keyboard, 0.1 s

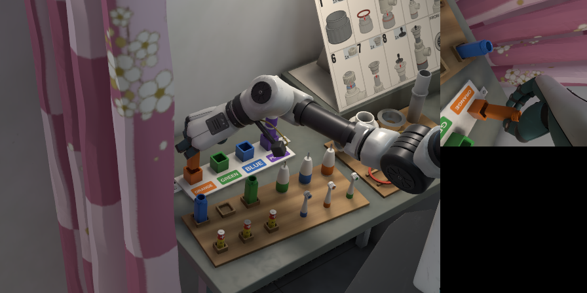R -18 1028 1161, -34 80 49, -83 0 -56, 17, tips 15 29 124, 23 61 125, 6 61 125, -10 43 56, -22 42 51. Base. Camera 1930, 2 66 75, 100 -4 0

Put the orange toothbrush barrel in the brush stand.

> f3 x15
